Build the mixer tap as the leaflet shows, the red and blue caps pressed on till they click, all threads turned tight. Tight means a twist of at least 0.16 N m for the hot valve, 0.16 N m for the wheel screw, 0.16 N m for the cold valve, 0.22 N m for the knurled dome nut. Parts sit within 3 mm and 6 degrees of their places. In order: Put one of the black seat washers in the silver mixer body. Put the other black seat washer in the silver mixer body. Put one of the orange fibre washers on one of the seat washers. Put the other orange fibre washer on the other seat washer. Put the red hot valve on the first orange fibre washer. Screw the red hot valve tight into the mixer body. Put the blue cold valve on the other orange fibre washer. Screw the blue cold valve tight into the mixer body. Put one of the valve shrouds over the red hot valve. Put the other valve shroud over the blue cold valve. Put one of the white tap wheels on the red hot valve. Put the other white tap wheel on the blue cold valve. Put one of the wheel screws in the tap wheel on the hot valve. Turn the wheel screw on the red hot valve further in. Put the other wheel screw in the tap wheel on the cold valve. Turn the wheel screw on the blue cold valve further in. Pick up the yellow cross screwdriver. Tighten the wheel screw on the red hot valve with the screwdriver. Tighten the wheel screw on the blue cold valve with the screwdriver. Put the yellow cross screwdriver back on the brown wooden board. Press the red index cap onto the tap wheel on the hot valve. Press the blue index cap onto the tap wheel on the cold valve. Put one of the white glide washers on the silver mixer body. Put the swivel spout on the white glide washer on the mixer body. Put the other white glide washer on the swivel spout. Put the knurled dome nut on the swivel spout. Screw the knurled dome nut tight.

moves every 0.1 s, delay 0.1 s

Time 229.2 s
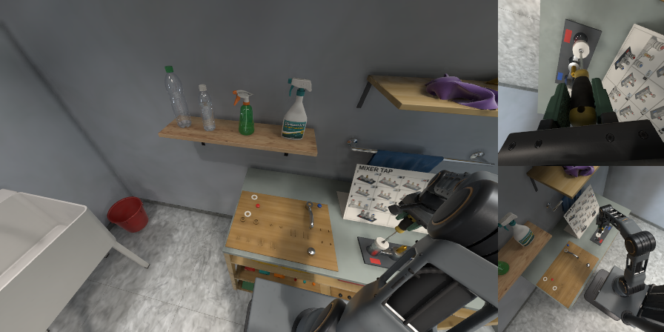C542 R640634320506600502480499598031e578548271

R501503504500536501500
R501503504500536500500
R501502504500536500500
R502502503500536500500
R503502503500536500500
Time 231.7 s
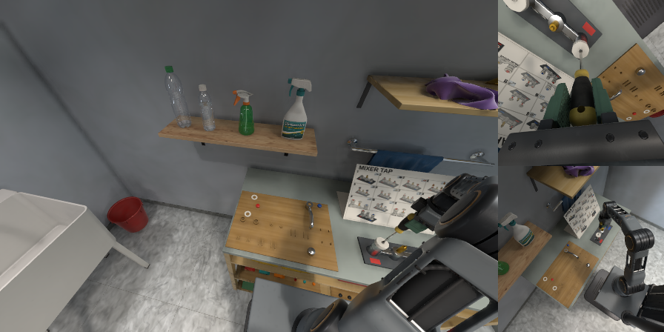C542 R644635318497600505416500446031e583550271

R495501499499552500500
R494501500499552500500
R495501502499552500500
R495501502499548500500
R497499501500530500500
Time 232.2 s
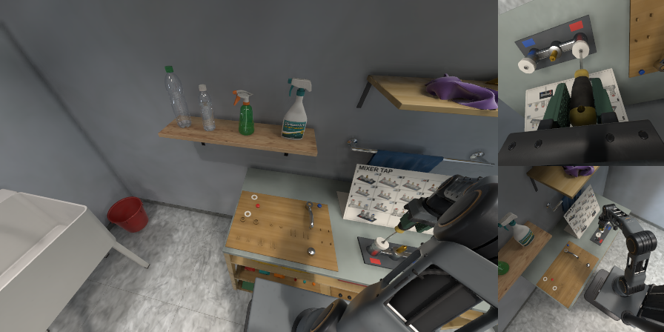C542 R641635318502600506409500541031e579548270

R499496500
R500494500
R500494500499496500500
R502496500500478500500
R505498499500459500500
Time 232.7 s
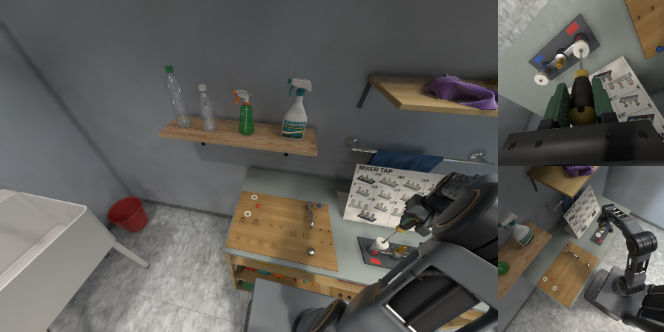C542 R641633318504600505421500562031e578548269

R506500498500450500500
R505500498500449500500
R505500500500449500500
R506500501500448500500
R506500503500448500500
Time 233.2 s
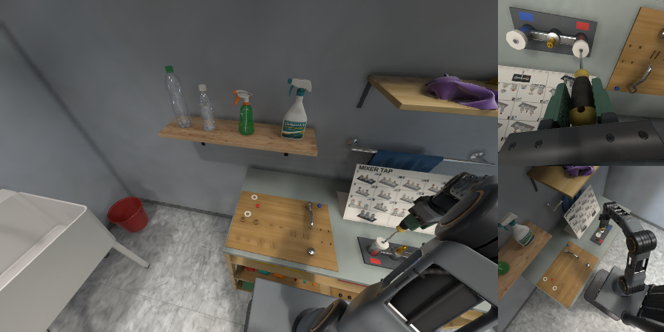C542 R643633318499600506402500478031e581549270

R504500503500448501500
R503499504500448501500
R503499505501448500500
R502500505501449500500
R501500505500449500500
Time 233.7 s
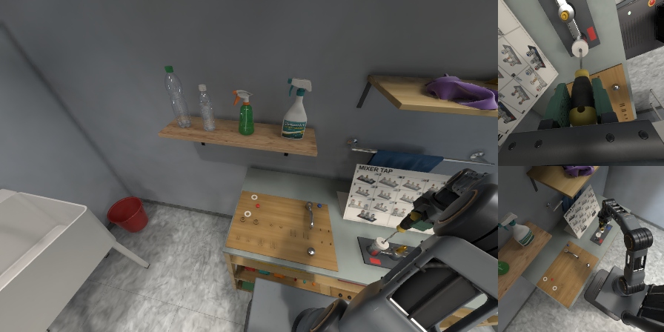C542 R646633320495600502464500407031e584552272

R500500506500448500500
R499500506500448500500
R498499505500449500500
R497499504500448500500
R496500504500448500500
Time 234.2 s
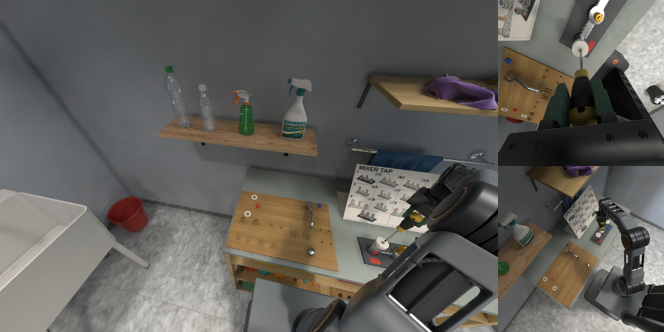C542 R645632323496600496557499418031e585553275

R495500503500448500500
R494500502501449500500
R494499501501449500500
R495499499500449500500
R495500498499448500500
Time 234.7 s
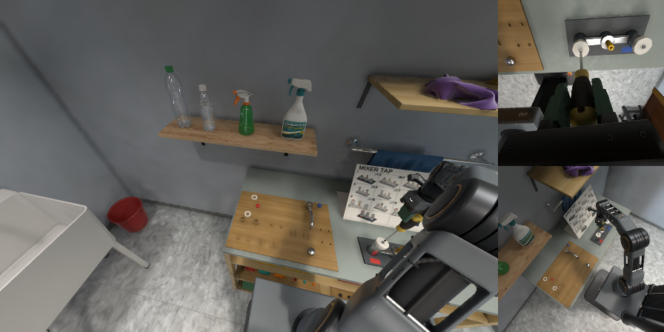C542 R643632324501600495600499502031e582552275

R495500498500448500500
R495500497500452500500
R497502498500470500500
R499504500
R500506500
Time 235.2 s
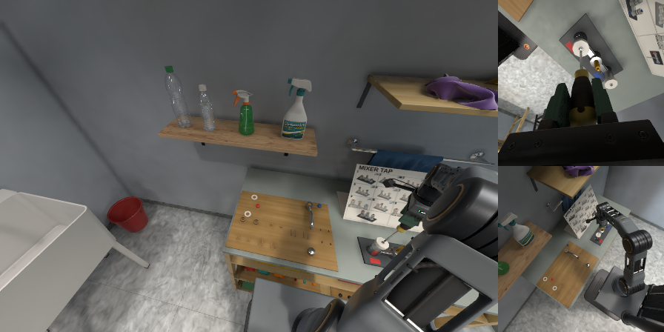C542 R640633323505600497565499576031e579550273

R500506500500500500500
hold
hold
R502501502500522500500
R504501503500544500500
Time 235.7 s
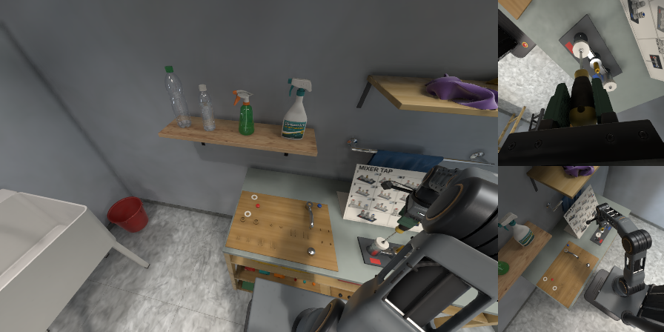C542 R640635323505600497564499577031e580550274

R505501503500551500500
R506501502500552500500
R506501500500552499500
R506501499500552499500
R506501498500553499500
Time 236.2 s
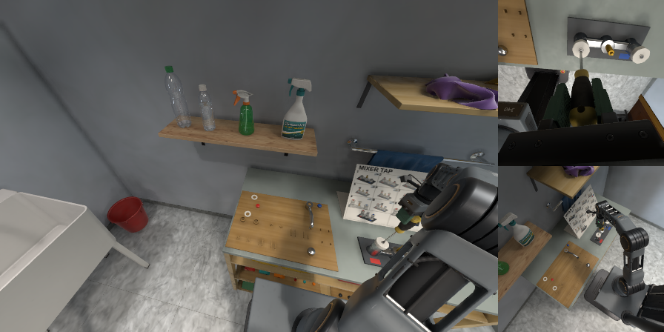C542 R643635324500600494600500498031e583553276

R506501497500552499500
R505501496500552499500
R504501496500552499500
R503501495500552499500
R503501495500552499500
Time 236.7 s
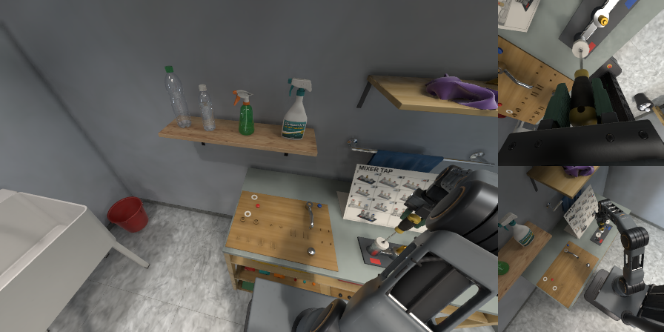C542 R645635322495600497553500415031e586554276

R501501495500552499500
R500501494499552499500
R499501494500552500500
R499501495500551500500
R497501496499551500500
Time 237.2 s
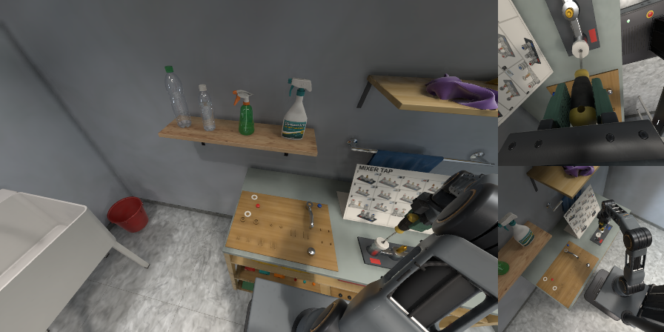C542 R645635319495600503459500409031e585552273

R496501497499552499500
R495501497499552499500
R495501498499552500500
R495501499499552500500
R495501500499551500500
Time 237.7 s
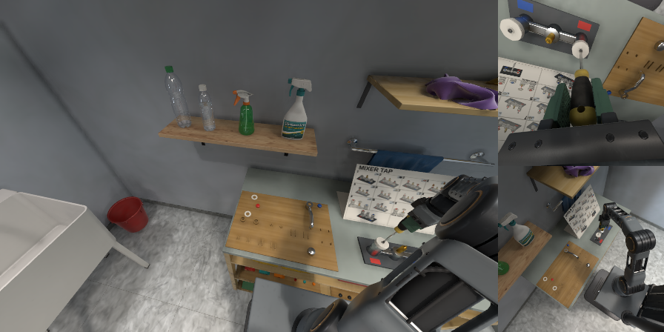C542 R643635318499600506401500483031e581549270

R495501501499552500500
R495501502499548500500
R497499501500530500500
R499496500
R500494500
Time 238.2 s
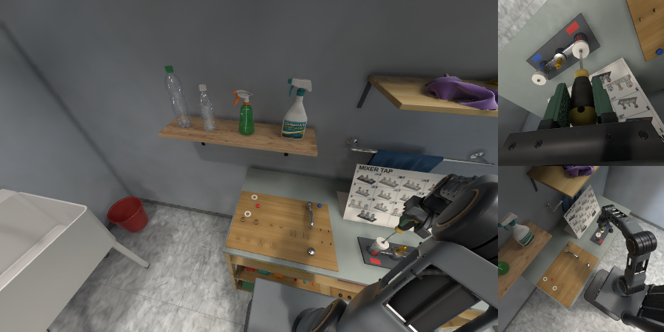C542 R641635318504600506422500562031e578548269

R500493500499496500500
R502496499500478500500
R505498498500459500500
R506500498500450500500
R506500499500449500500
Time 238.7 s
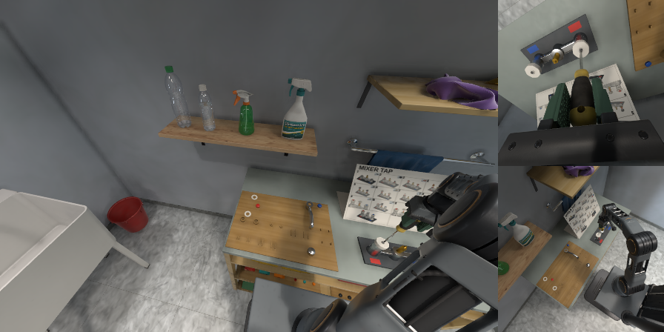C542 R642633318502600506407500536031e579548269

R505500500500449500500
R505500501500448500500
R505499503500448500500
R505500504500449500500
R504500504500449501500
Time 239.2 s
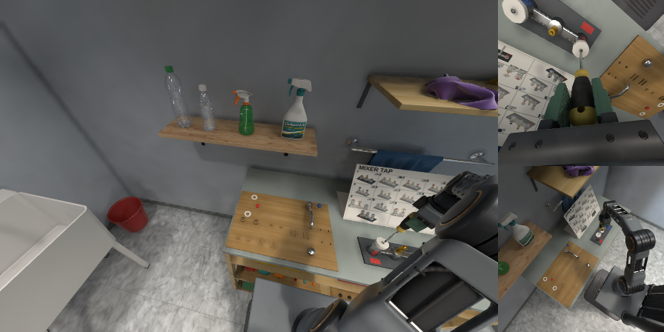C542 R645633318497600504418500442031e582550271

R503500505500448501500
R502500505501448500500
R500500505501448500500
R500499505500448500500
R499499506500448500500
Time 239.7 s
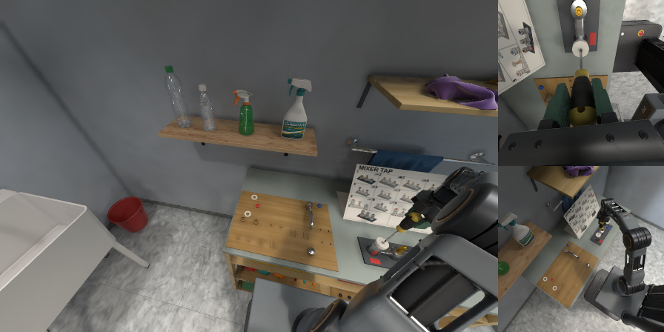C542 R646633321494600500502500400031e585553274

R498500505500449500500
R497500504500449500500
R496500504500448500500
R495500503500448500500
R494499502500449500500
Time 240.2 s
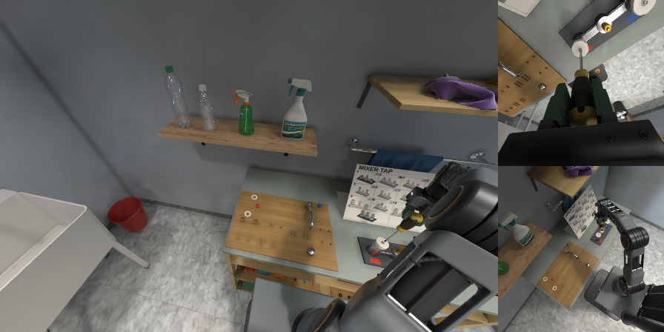C542 R645633323497600495579499438031e584553276

R494499501500449500500
R495500500500448500500
R495500499500448501500
R495499498500448501500
R495500497500452500500
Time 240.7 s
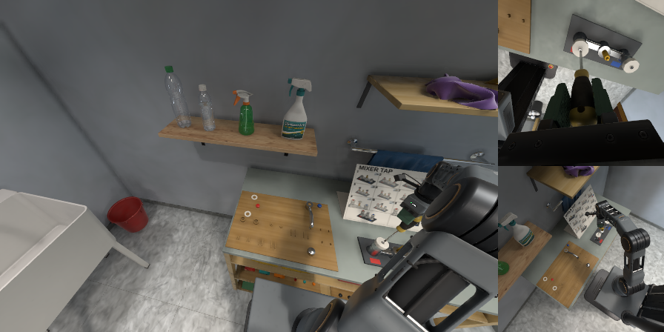C542 R642633324503600495592499540031e581551275

R497502498501470500500
R499504499
R500506500500499500500
R500506500
hold
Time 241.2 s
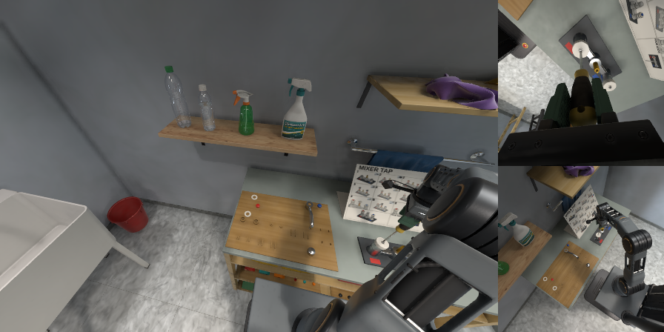C542 R640634323505600497564499577031e579550274

R500501500
hold
hold
R502501502500520500500
R504501503500541500500
R505501503500549500500
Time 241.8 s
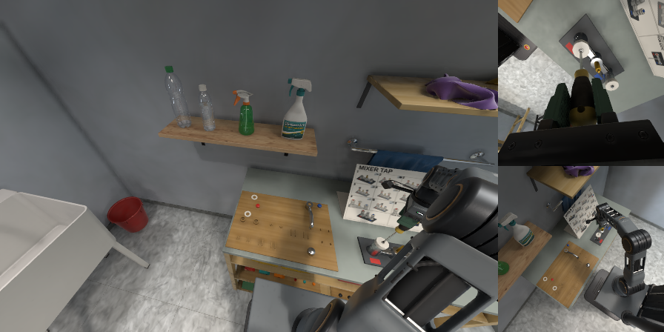C542 R641635323505600496573499569031e580551274

R505501502500550499500
R506501501500550499500
R506501500501550499500
R506501499501551499500
R506501498500551499500
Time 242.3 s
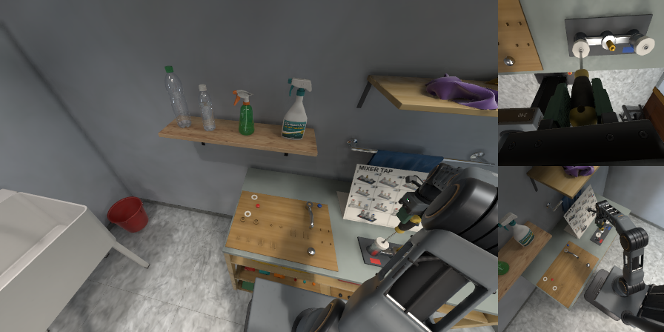C542 R643635324499600494599500483031e584553276

R505501497500550499500
R504501496500549499500
R504501495500549499500
R503501495500547499500
R502501496500537499500
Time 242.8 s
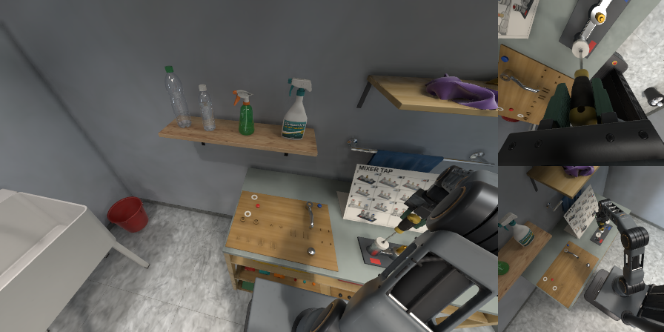C542 R645635322495600497552500415031e586554276

R501501497500525499500
R501501498499519499500
R501501498499518499500
R501501498500518499500
R501501497500518499500
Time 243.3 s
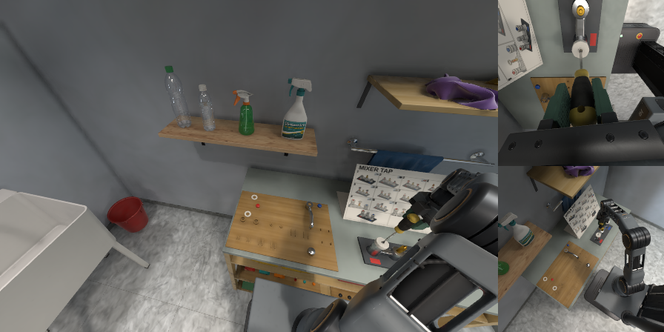C542 R646635321494600500494500400031e586553274

R500501498500518499500
R500501498499518499500
R500501498499518499500
R500501498499518499500
R499501498499518499500
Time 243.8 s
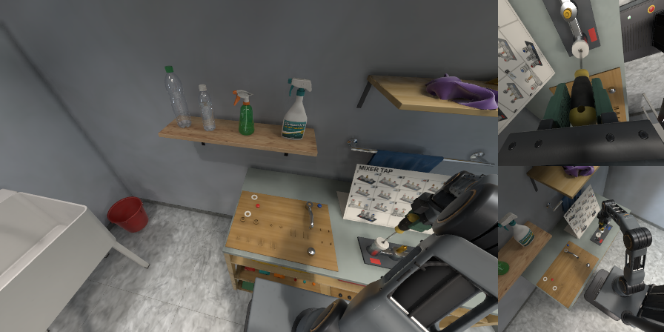C542 R646635320494600502460500408031e585553273

R499501498499518499500
R499501498499518499500
R499501498499518499500
R499501498499518499500
R499501498499518500500
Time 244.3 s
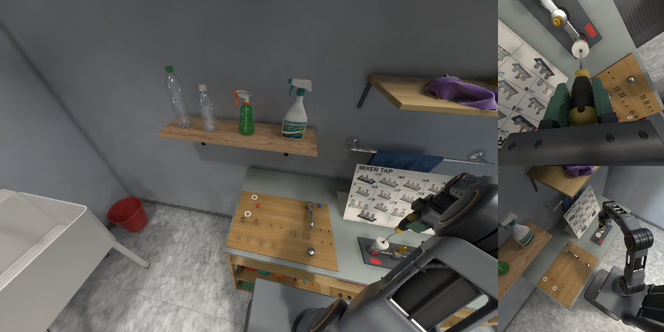C542 R645635319496600504431500428031e584551272

R499501498499518500500
R499501498499518499500
R498501498499518499500
R498501498499518500500
R499501499499519500500
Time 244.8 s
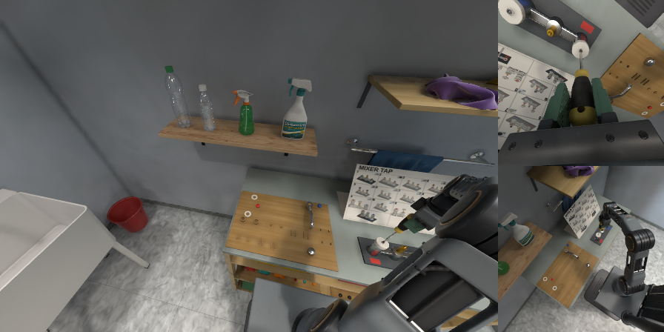C542 R644635318497600506410500455031e583550271

R498501499499518500500
R498501499499513500500
R501500500500495500500
hold
hold
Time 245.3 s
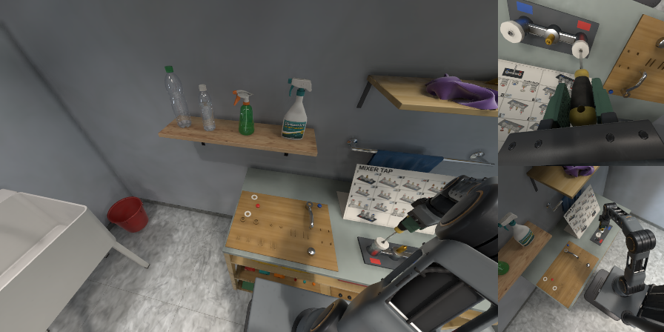C542 R644635318498600507404500473031e582550270

hold
hold
R500494500500493500500
R501488500500485500500
R503486499500473500500
R506488499500462500500
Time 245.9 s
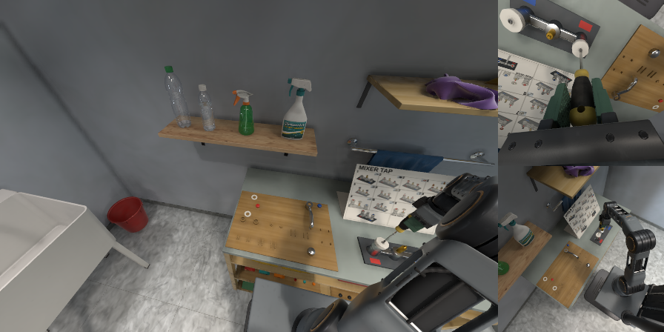C542 R644633318497600506408500460031e581550270

R509491499500457500500
R510493498500456500500
R511494497500456500500
R512495497500456500500
R513497497500456500500
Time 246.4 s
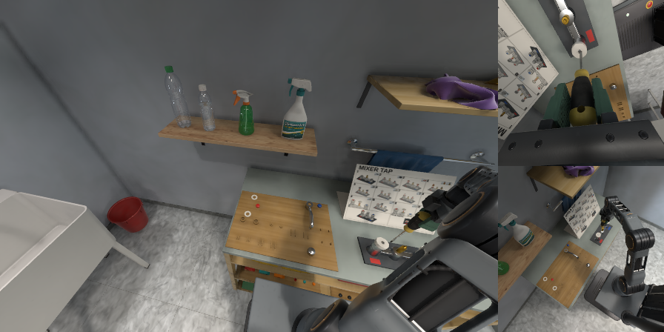C542 R648628317494600502456500410031e584551271

R514498497500455500500
R514498497500455500500
R514499498501455499500
R513499498501455499500
R514499497500456500500
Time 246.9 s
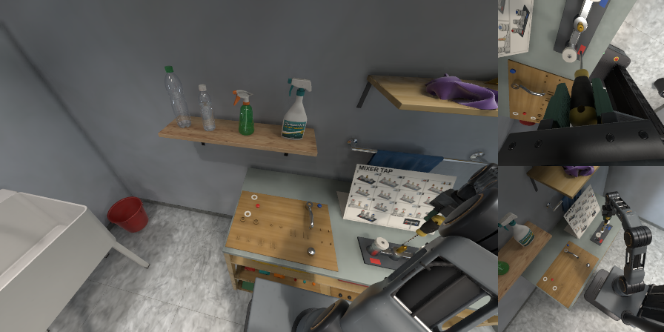C542 R656627315495600497546500411031e589555273

R514500497500456500500
R514500498500455500500
R513500498500455500500
R514500498500456500500
R514500497500455500500
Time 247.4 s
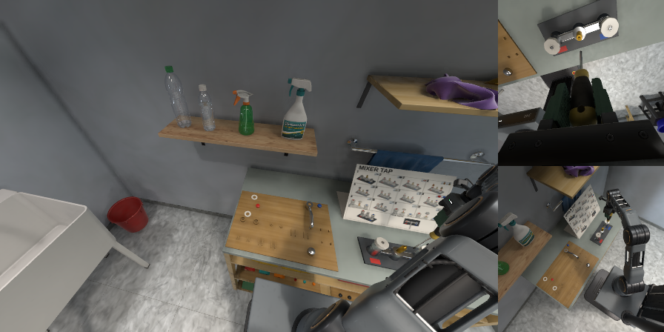C542 R663626314499600494597499476031e593558274

R514501497500455500500
R514501498500456500500
R514501498500456500500
R513502498501455500500
R513502498501455500500
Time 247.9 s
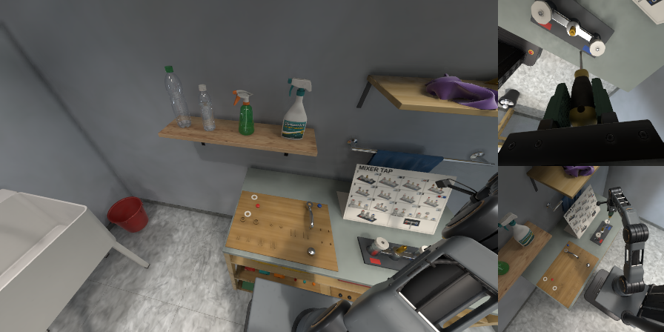C542 R670627313503600495587500549031e597561274

R513503498500456499500
R513504499500456499500
R511505499500457500500
R510506498500460500500
R506506499500469500500
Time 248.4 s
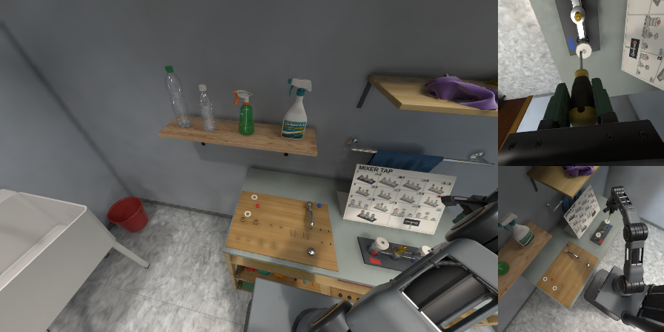C542 R678629312506600500513500599031e601565274

R503505500500479500500
R501502500500489500500
R500500500
hold
hold
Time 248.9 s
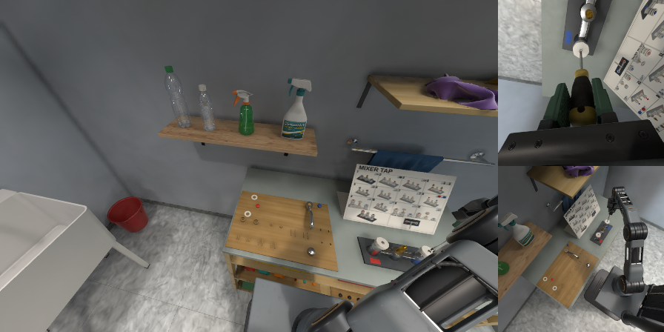C542 R680631311506600501479500598031e602566273

R502503500501500499500
R503505499501500498500
R503506499
R502505500
R500505500
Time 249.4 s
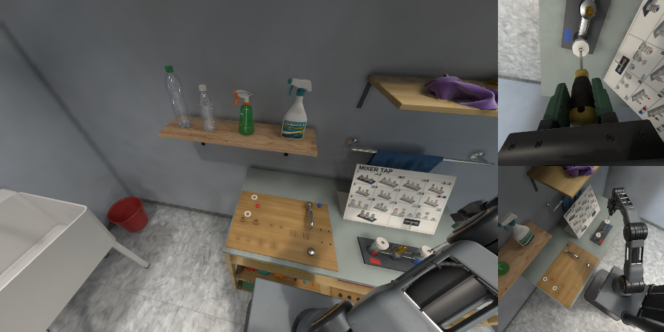C542 R681633311507600502479499598031e603567273

R500505500
R500503500
hold
hold
R500502501500508500500
R500502502500517500500
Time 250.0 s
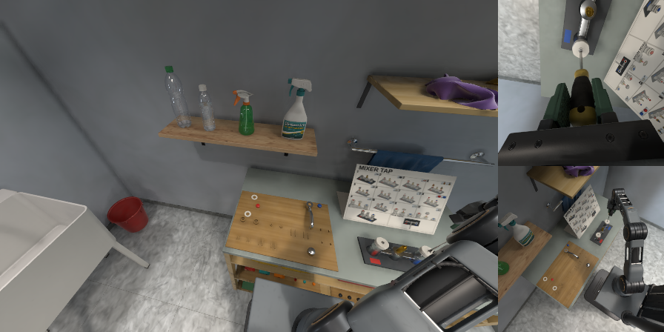C542 R681634311507600502479499598031e603567274

R500502503500525500500
R501502504500532500500
R501502504500536500500
R502502504500536500500
R502502504500536500500
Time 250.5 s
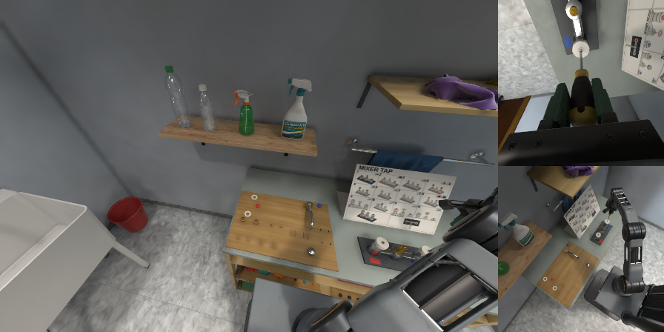C542 R681634312507600500521499598031e604568275

R503503503499536500500
R503502503499536499500
R503502502500536499500
R504501502500536500500
R504501501500537500500
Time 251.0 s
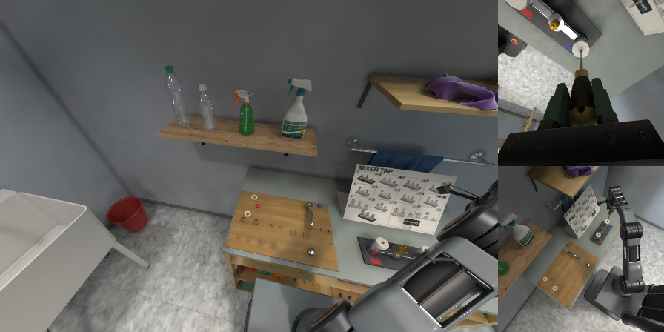C542 R682635314505600495582499558031e606573277

R505501501499543500500
R505501500499549500500
R506501499499551500500
R505501498500552500500
R505501497500553500500
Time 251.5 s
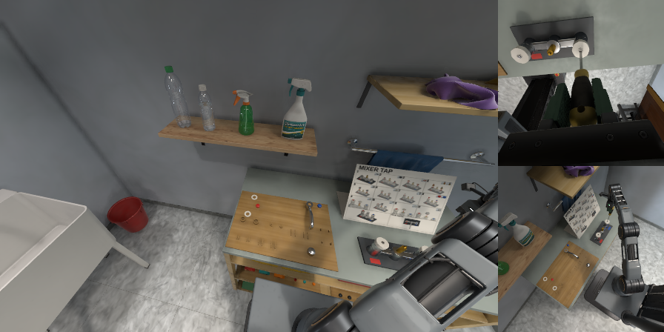C542 R685635315499600493597500478031e610581279

R504501496499552500500
R503501495499552500500
R502501495500552500500
R502501494500552500500
R501501494499552501500
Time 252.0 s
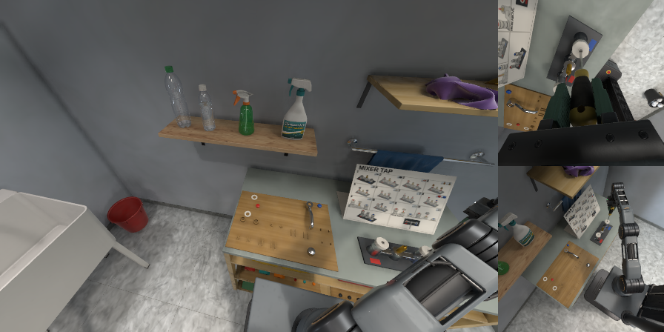C542 R687635313494600498534500406031e613585278

R499501495499552501500
R498501495500552500500
R497501495500552500500
R497501496500552500500
R496501497500552501500
